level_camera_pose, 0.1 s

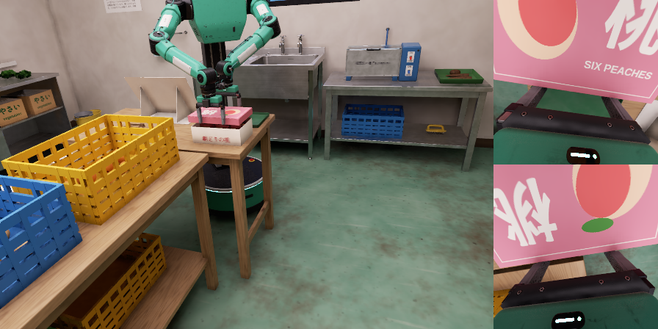R -202 509 1566, -1 100 0, 94 1 -35, 110. L -130 511 1757, 0 100 1, -94 -1 35, 110. Base. Camera 1435, -3 43 90, 100 7 0
R450627642499600500594501465110 L467628689500600501406499535110 B500500500

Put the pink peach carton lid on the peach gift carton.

R450628642499600501594501466110 L466628688500600500406500534110
